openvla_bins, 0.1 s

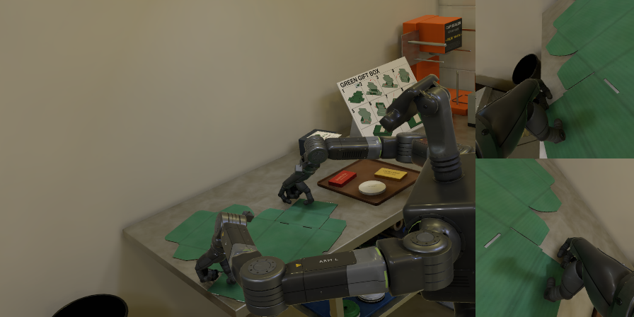R 204 158 1937, 24 92 31, -81 1 59, 30, tips 16 15 107, 16 77 106, 6 44 74, -10 40 66, -21 39 60. L -47 346 1587, 25 91 32, 81 -1 -58, 30, tips 16 -16 107, 16 -77 106, 6 -44 75, -10 -40 66, -21 -39 59. Base. Camera 914, -14 -91 -38

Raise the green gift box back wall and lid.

131 128 126 128 130 129 84 128 128 128 128 129 129 128 128 128 128 128 128 128 128 128 128 127 128 128 128 128 84 128 128 128 128 128 128 128 128 128 128 128 128 128 128 128 128 128 128
